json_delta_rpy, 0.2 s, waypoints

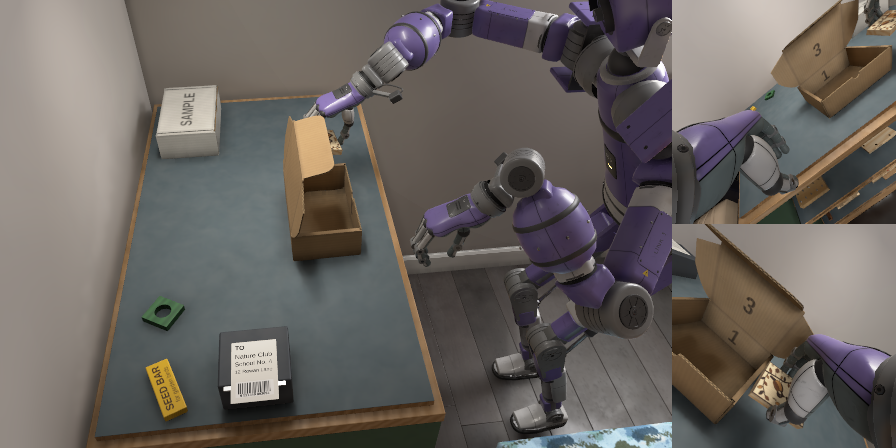R 661 -157 999, 23 1 -97, 95 20 22, 52, tips 16 12 124, 21 79 125, 4 79 125, -13 78 121. L 495 239 1014, 4 1 -100, -100 8 -4, 35, tips 15 -22 125, 21 -71 125, 4 -72 125, -13 -72 121. Base. Camera 772 963 1796, -9 -72 -69, -99 12 0

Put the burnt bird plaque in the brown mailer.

{"right": {"position": {"x": 4.7, "y": 58.3, "z": -2.0}, "rotation": {"roll": 2.5, "pitch": 0.3, "yaw": -4.0}, "grip": 0.38, "thumb": {"thumb_x": -0.9, "thumb_y": 21.0, "thumb_z": -3.0}, "index": {"index_x": -0.1, "index_y": -12.0, "index_z": -1.9}, "middle": {"middle_x": 0.2, "middle_y": -6.9, "middle_z": -1.2}, "ring": {"ring_x": 0.2, "ring_y": -3.0, "ring_z": -0.4}}, "left": {"position": {"x": 0.2, "y": 0.3, "z": -1.2}, "rotation": {"roll": -0.1, "pitch": 0.1, "yaw": 0.0}, "thumb": {"thumb_x": 0.1, "thumb_y": -0.1, "thumb_z": 0.0}, "index": {"index_x": 0.0, "index_y": 0.4, "index_z": 0.3}, "ring": {"ring_x": 0.0, "ring_y": -0.1, "ring_z": 0.0}}, "base": {"forward": 0.0, "left": 0.1, "turn_left": 0.0}}
